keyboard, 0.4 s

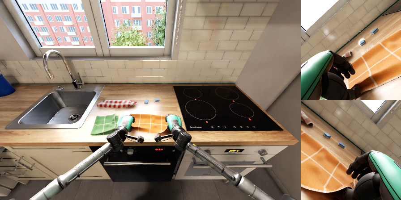R 107 551 442, -4 87 49, -6 -49 87, 28, tips 15 25 124, 21 69 125, 4 67 125, -12 68 122, -28 70 109. L -112 555 440, 4 88 48, -9 48 -87, 28, tips 15 -25 124, 21 -69 125, 4 -68 125, -13 -68 122, -28 -70 110. Base. Head 0 39. Camera 733, 0 63 77, 100 0 0

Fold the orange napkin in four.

R> r1 s3 index 0 -1 0 L> r1 s2 x1
